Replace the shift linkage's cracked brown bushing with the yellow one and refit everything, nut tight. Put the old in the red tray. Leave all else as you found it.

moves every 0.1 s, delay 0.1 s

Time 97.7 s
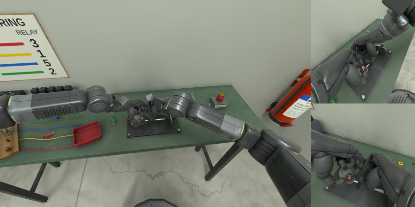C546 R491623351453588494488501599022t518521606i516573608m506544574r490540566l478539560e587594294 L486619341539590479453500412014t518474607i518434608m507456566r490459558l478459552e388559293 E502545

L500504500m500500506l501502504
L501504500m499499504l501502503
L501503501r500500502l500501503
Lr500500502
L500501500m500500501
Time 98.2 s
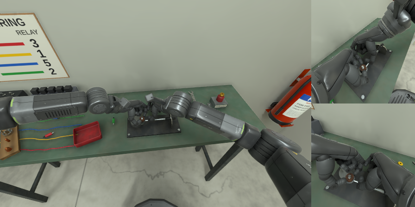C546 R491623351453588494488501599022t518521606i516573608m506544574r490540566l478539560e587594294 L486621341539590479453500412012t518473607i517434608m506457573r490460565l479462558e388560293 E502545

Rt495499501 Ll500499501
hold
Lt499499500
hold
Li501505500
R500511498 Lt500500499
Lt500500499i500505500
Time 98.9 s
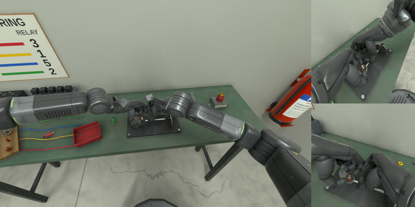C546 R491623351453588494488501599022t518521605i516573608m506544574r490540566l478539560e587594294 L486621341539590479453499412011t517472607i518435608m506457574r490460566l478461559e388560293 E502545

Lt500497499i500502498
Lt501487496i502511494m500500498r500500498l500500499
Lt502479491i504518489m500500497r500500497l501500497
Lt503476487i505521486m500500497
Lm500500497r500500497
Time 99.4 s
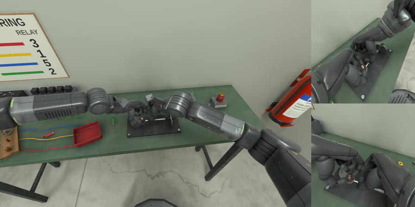C546 R491623350453588494488501599022t517521605i516573608m506544574r490540566l478539560e587594294 L486621341539590479453499412008t517471607i518438608m506457572r490460564l479461557e388560293 E502545

Lt503475486i505522486m500500497r500500497l501499498
Lm500500497l500500498
L500499501m500500497r500500497l500500498
Rt495500502 Lm500500497r500500497l500500498
L500498501
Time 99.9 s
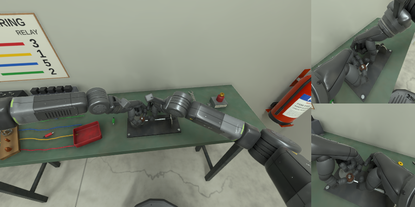C546 R491623350453588494488501599022t517521605i516573608m506544574r490540566l478539560e587594294 L486621341539590479453500412008t518470607i518438608m506457567r491460560l479461554e388560293 E502545

L500497501m500500497r500499497l500499498
L500497501
L500496501
L500495501i505523485m500499499r499499499l500499499
L500494501
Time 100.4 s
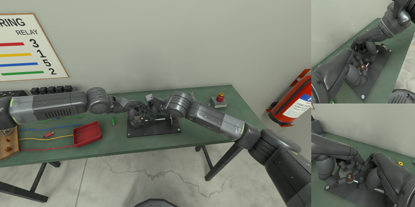C546 R491623350453588494488501599022t517521606i516573608m506544574r490540566l478539560e587594294 L486621341538590479453499412007t518470607i518438609m506457564r491459557l479459552e388560293 E502545

hold
Lt503475484i505523484m500499499r500498499
hold
Rt496499502 L501500500
hold
L501499500500500500500t502476485i505522485
L501491500t502480488i504518488
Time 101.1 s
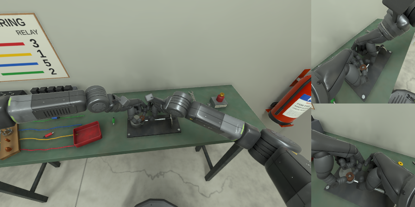C546 R491623350453588494488501599022t517521606i516573608m506544574r490540566l478539560e587594294 L486619341539590479453500412008t518470608i518438609m506455562r490457556l478459551e388560293 E502545

R501511498 L500480500t501483490i503516490
R501509498 L491473498502502503500t501486492i503514492
R501507498 L479473496504503506500t500487493i501513492
R500505498 L465483493506505509500t502489494i497512493e479482478
R500503498 L455495491508507510500i500512493
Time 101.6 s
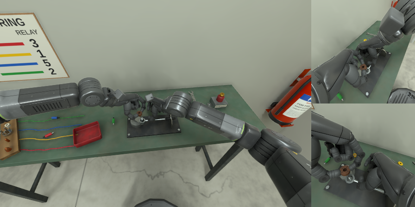C546 R491623350453588493488501599022t518521606i516573608m506544574r490540566l478539560e587594294 L481610340535592482452501412008t516469607i520437609m506455562r490457556l478459551e384555290 E502545

R501502499t496498501 L451503490509508512500t502490494
R501501499t496498501 L450504489509508512500t501490495i502511494
L451504489508507512500
L450505489509507512500
Rt498499501 L451505489509508513500t500491495
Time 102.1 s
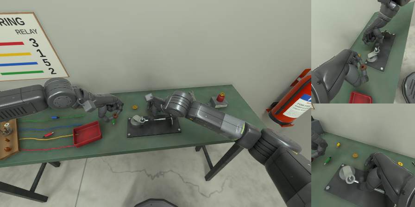C546 R491623350453588494488500599023t516521607i516573608m506544574r490540566l478539560e588594294 L456610335514599493441503420008t518470607i518438608m506455562r490457556l478459551e373552273 E502545

L451505489509508513500
L453507490509507512500
Rt499498500 L456512491508507512500
L467519493507506510500
L480525495506505508500
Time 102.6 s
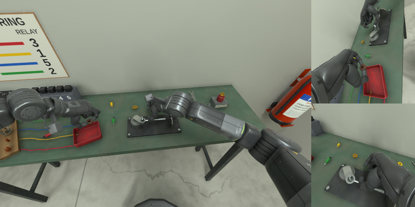C546 R492623350453588494488500599022t516521607i516573608m506544574r490540566l478539560e588594294 L430614331493599509430501429008t518470607i518438608m506455562r490457556l478459551e365553253 E502545

Rt499498500 L491524497504503505500
L497520498
Rt500498501 L501511500
hold
hold
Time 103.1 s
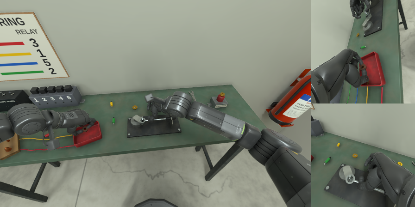C546 R492623350453588495488500599023t516521606i516573608m506544574r490540566l478539560e588594294 L424625330486598515427500432008t518470607i518438608m506455562r490457556l478459551e365554250 E502545

hold
Rt499498500
Rt499497500
L501499499
L501498498
Rt500498501
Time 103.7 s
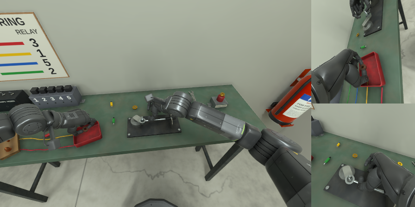C546 R492623350453588495488500599024t517519606i516573608m506544574r490540566l478539560e588594293 L424625330486598515427500432008t518470607i518438608m506455562r490457556l478459551e365554250 E502545

Rt501497501
hold
hold
L501506500500501501500
R501500499t499498500 L500513501500502501500
L500516501500502500500
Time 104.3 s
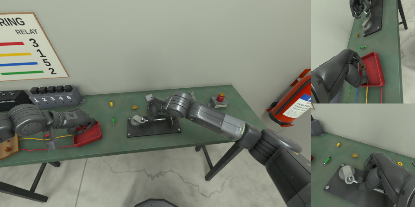C546 R492623350453588494488500599025t519518607i516573608m506544574r490540566l478539560e588594294 L424625330486598515426500432008t518470607i518438608m506455562r490457556l478459551e365555251 E502545

Rt499498500 L501514500e501499506
Rt499498500 L502510499t499491496
L501506499
Rt500498500 L501505499
L501503499
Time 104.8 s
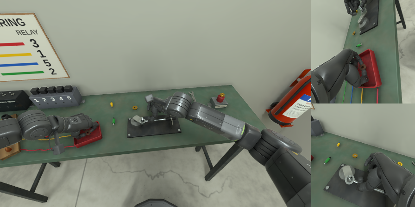C546 R492623350453588495488500599026t518517607i516573608m506544574r490540566l478539560e588594293 L424633330486598515425500434008t517470607i518438609m506455562r490457556l478459551e365555253 E502545

hold
Rt500498500
Rt501498500
hold
Rt501498500
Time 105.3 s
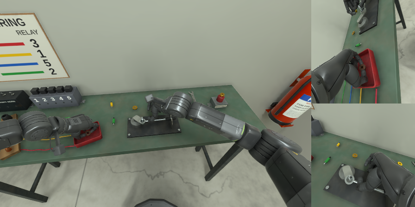C546 R492623350453588494488500599027t519516607i516573608m506544574r490540566l478539560e588594294 L424633330486598515425500434008t516469606i518438608m506455562r490457556l478459551e365555254 E502545

L501499500
Rt500498500
hold
hold
hold
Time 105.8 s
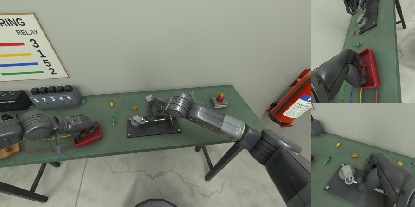C546 R492623350453588494488500599028t520515607i516573608m506544574r490540566l478539560e588594293 L424633330486598515425500434008t516469606i518438608m506455562r490457556l478459551e365555254 E502545

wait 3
R500500500 Lt501494498i501507497
R501500501 L500500499t500498499i500502499
Lt500501500i500499500
R501500501 Lt500502500i500499500
R501499502 Lt500503501i500499500
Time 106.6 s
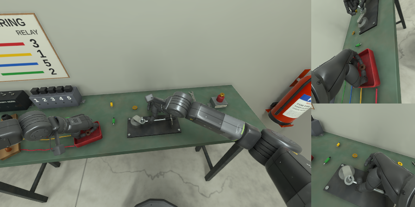C546 R492623351453588494488500599029t520514607i516573608m506544574r490540566l478539560e588594294 L424633330486598515425500434009t516469606i518436608m506455562r490457556l478459551e365555254 E502545

Lt500503501i500498500
L501498500t500506500i499495500m500501502r500501502l500501502
L501496500t500504499m500501507r500502504l500501503
L501494500t501502499m500501508r500503505
Rt498504500 L501492499m500501507r500501506l501501505
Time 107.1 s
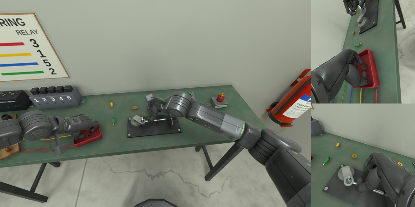C546 R492623351453588495488500599029t520514607i516573608m506544574r490540566l478539560e588594294 L424633330486598515425500434017t516476607i517432608m506456565r490458558l478459553e365555253 E502545

Rt497506499 L501489499t501499500m500500505r500500504
L501486499m500500504r500500504l500500503
Rt498504499 L501481500499499499500l500500502
L501477500499498498500r500500502
Rt500502500 L500478500498494493500
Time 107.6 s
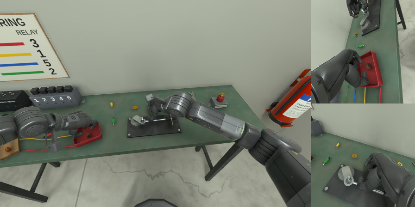C546 R492623351453588495488500599023t517520606i516573608m506544574r490540566l478539560e588594294 L424627330487598515426500433017t517475606i517431608m506456574r490460565l478460558e365554251 E502545

Rt500501500 L499483500497489489500r500500501l500500501
Rt499501500 L499486501496487487500
Rt499500500 L499487501496487486500
L500487501497487486500
Rt500499500 L500487501497487486500
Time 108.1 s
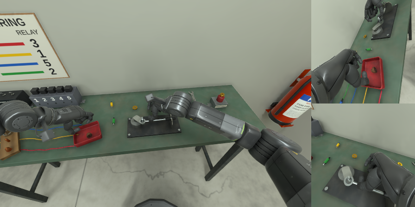C546 R492623351453588495488500599021t517522606i516573608m506544574r490540566l478539560e588594294 L424619331503600509439509421016t517475606i517431608m506456574r490460566l478460559e364554246 E502545

L501487501496487487500
L501488501496487487500
Rt500499500 L502488502496487487500
L502489502497487486500
L503489503497487486500
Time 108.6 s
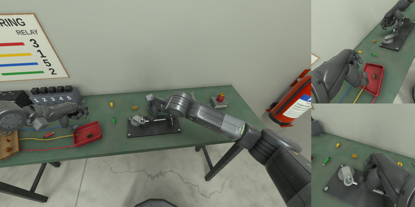C546 R492623351453588495488500599022t517521606i516573608m506544574r490540566l478539560e588594294 L425613331525597505462515409016t517475606i517431608m506456574r490460566l478460559e363553242 E502545

L504490503496487486500
L504489503496488487500
L504490503497487487500
L505490504497487487500
L506491504496487486500
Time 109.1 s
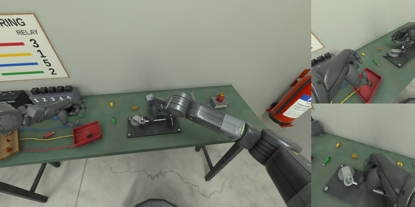C546 R492623351453588495488500599023t517521606i516573608m506544574r490540566l478539560e588594294 L427607333547588508488515402016t517475606i517431608m506456574r490460566l478460559e363553239 E502545

L506491504496487486500
L506492504497487486500
L507492504497487487500
L507492504496488487500
L507492504496488486500
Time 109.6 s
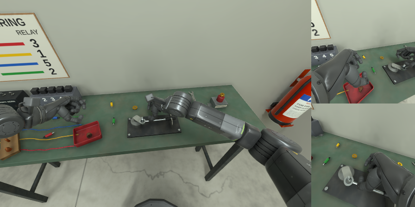C546 R492623351453588495488500599023t517521606i516573608m506544574r490540566l478539560e588594294 L430603336564575516515509401016t517475606i517431608m506456574r490460566l478460559e363553239 E502545

L506493504497488487500
L505495502498492492500
hold
hold
hold
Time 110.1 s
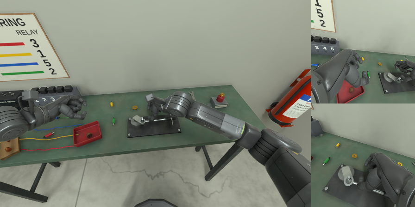C546 R492623351453588495488500599023t517521606i516573608m506544574r490540566l478539560e588594294 L433600338573564523530500405016t517475606i517431608m506456574r490460566l478460559e363553239 E502545

Rt499500501
hold
R502500500
hold
Rt499500500 L501499500
hold
Rt499500499
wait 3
R501499501
R501499502
hold
R501499501
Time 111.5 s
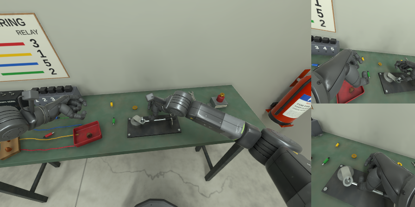C546 R492623352453588494488500599023t516521606i516573608m506544574r490540566l478539560e588594294 L433600338573565523530500405016t517475606i517431608m506456574r490460566l478460559e363553239 E502545

hold
hold
hold
Rt501500500
R500500500
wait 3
R501500500
R501500501t500501501
hold
hold
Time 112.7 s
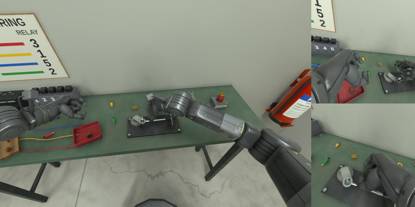C546 R492624352453588495488500599023t517520606i516573608m506544574r490540566l478539560e588594294 L432600338573565523530500405016t517475606i517431608m506456574r490460566l478460559e363553239 E502545

Rt499501500
hold
Rt499501499
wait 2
R501498500t500502500i500499500
R501497500t500503499i501497499m500500499r500500499l501500499
R501495500t500507499i501493498m500500497r500500497l501500497
R501493500t501510498i502491497
R501484500i501492497m500500497r500500497l501500497
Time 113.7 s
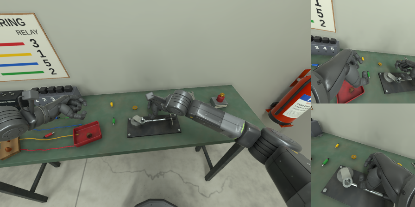C546 R492622352453588495488500599016t517525606i517568606m506544572r490540564l479539558e588594294 L432600338573565523530500405016t517475606i517431608m506456574r490460566l478460559e363553239 E502545

R503476502500501500500t500497501i499502502m500500503r500500502l500500502
R514473510500502501500t500495502i499505503m500500502r500500502l500500502
R526477520500503501500
R537486528500504501500m500500501r500500501l500500501
R541494532500504501500r500500501
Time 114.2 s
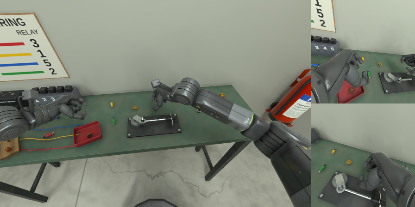C546 R499612358452588496492500600016t517525607i517569608m506544573r490540565l479539559e591588296 L433600338573564523530500405016t517475606i517431608m506456574r490460566l478460559e363553239 E502545

R543499533500504501500
R543499534500504501500
R542500533500504501500
R542500533500504501500
R540506531500504501500
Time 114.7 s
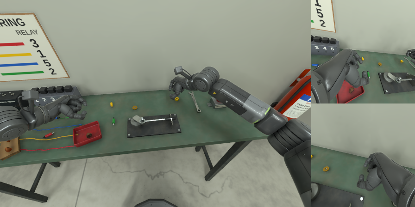C546 R520612376451587499499500600016t517525607i517569608m506544574r490540566l479539559e598583294 L432600338573565523530500405016t517475606i517431608m506456574r490460566l478460559e363553239 E502545

R534514527501503501500
R521524518501503500500
R508528509
R500525503500501500500
R499518500
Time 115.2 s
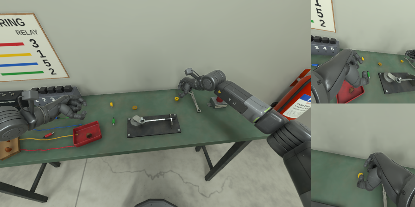C546 R531622386450587502503500600016t517525607i517569608m506544574r490540566l479539559e597584294 L432600338573565523530500405016t517475606i517431608m506456574r490460566l478460559e363553239 E502545

R499510499
hold
hold
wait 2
R501505499t499498500i499502500
R500510499e496508498
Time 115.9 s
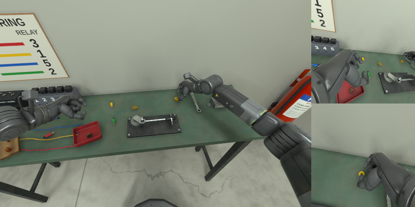C546 R531625386450587502503500600016t517525607i517569608m506544574r490540566l479539559e596586294 L432600338573565523530500405016t517475606i517431608m506456574r490460566l478460559e363553239 E502545

R500514499i500502500
R500513500t500499500
R501513500
R501511499
R501506499
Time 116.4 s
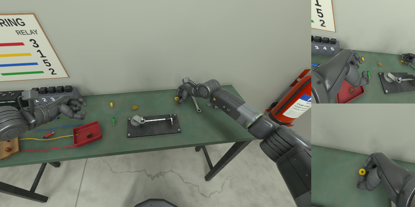C546 R531632386450587502503500600019t517523607i517571608m506544574r490540566l479539559e594590293 L432600338573565523530500405016t517475606i517431608m506456574r490460566l478460559e363553239 E502545

hold
hold
Rt500503500i500497500
Rt501505500i501491500
Ri501492500
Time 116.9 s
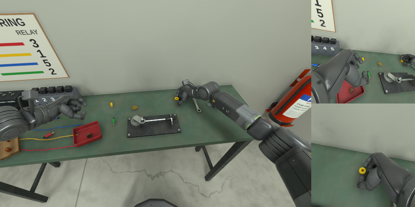C546 R531634386450587502503500600017t517524607i517570608m506544574r490540566l479539559e594590292 L432600338573565523530500405016t517475606i517431608m506456574r490460566l478460559e363553239 E502545

hold
Ri500496500
Rt500501500
Rt499498499i500499499
Rt500502498i501497498m500500499r500500499l500500499
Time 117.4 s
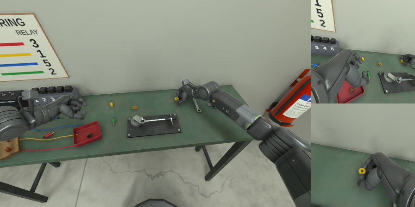C546 R531634386450587502503500600010t518528607i518562608m506543574r490540566l479539559e594590293 L432600338573565523530500405016t517475606i517431608m506456574r490460566l478460559e363553239 E502545

Rt500506497i501494496m500500497r500500497l500500497
Rt501508498i501493497l501500497
R501497499m500500497r500500497
R501486499t501508497i502490496m500500497r500500497l501501498
R500472499m500500497l501501498
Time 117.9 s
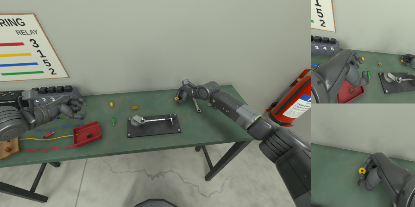C546 R531633386450587502503500600008t518529607i518562608m506544570r490540562l479539556e594590292 L432600338573565523530500405016t517475606i517431608m506456574r490460566l478460559e363553239 E502545

R499457498500496500500t500509496i502489495m500500497r500500497l500500498
R496450495500491500500m500500497r500500497l500500498
R486453485500486500500m500500497l500500498
R475464472500483500500m500500497r500501498l500501498
R467481463500482500500
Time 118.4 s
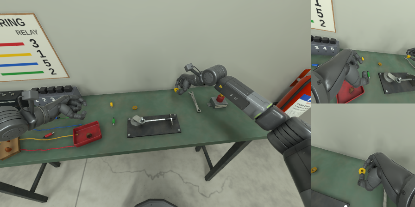C546 R526613382450587495490500599008t517530607i518562608m506544566r490540559l479540553e597582295 L432600338573565523530500405016t517475606i517431608m506456574r490460566l478460559e363553239 E502545

R463494459500482501500t501509495m500501498r500501498l500501498
R460502458500481501500
R461502459500481500500
R461502458499482500500m500501499r499502499l500501500
R463502459499483500500
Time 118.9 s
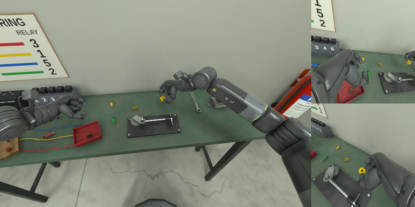C546 R507610361455587480458500591009t518530607i518562609m506545563r491541556l478541551e596583295 L432600338573565523530500405016t517475606i517431608m506456574r490460566l478460559e363553239 E502545

R467502464500489501500
R473501470
R480501476
R486500483
R493500491
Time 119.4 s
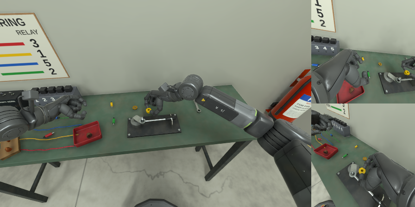C546 R492612345457587474447499585009t518530607i518562609m506545563r490543556l478542551e592586296 L432600338573565523530500405016t517475606i517431608m506456574r490460566l478460559e363553239 E502545

R498499497
hold
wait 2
R494500495e494504501
R487501492e490506502
R487503492
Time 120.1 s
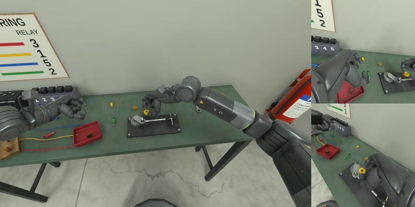C546 R490612343457587474447499585009t518530607i518562609m506545563r490543556l478542551e591587296 L432600338573565523530500405016t517475606i517431608m506456574r490460566l478460559e363553239 E502545

R492505494
R497505496
R500505499
R501504500
R501504500
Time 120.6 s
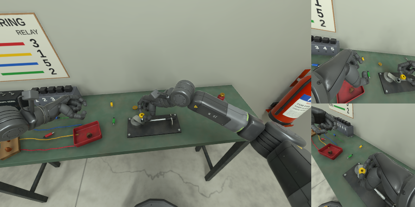C546 R486614341457587474447500585009t518530607i518562609m506545563r490543556l478542551e588589297 L432600338573565523530500405016t517475606i517431608m506456574r490460566l478460559e363553239 E502545

R501505499
R501506499
R501508500
R501508500
R501507499
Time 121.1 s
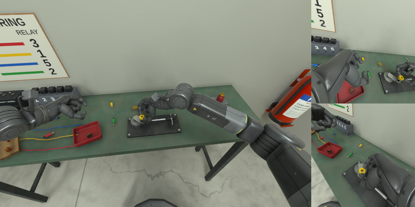C546 R486617341457586474447499585009t518530607i518562609m506545563r490543556l478542551e588591296 L433600338573565523530500405016t517475606i517431608m506456574r490460566l478460559e363553239 E502545

R501506499
R501505500
R501504500
R501503499
hold
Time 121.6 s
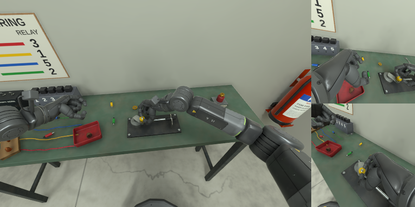C546 R486620341457586474447499585009t518530607i518562609m506545563r490543556l478542551e588592295 L432600338573565523530500405016t517475606i517431608m506456574r490460566l478460559e363553239 E502545

hold
R501500499
R501498499
R501497499498500499500
R500497499497499500500
R500498498
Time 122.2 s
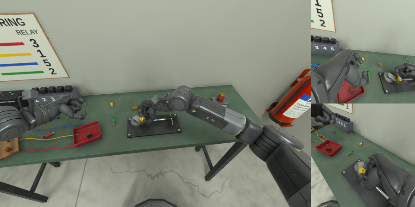C546 R486620340458586472447501585009t518530607i518562609m506545563r490543556l478542551e588591295 L432600338573565523530500405016t517475606i517431608m506456574r490460566l478460559e363553239 E502545

R501500498499500500500
R501501498
R501502499t500508496
R501503499
R501504499
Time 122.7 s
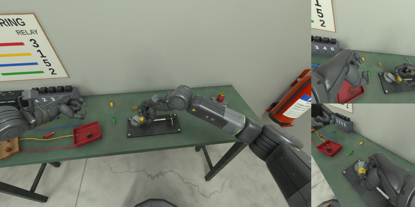C546 R486620340458586471447502585009t518530607i518562609m506545563r490543556l478542551e588591296 L432600338573565523530500405016t517475606i517431608m506456574r490460566l478460559e363553239 E502545

R501504499501500500500
R501505499503500500500
hold
hold
hold
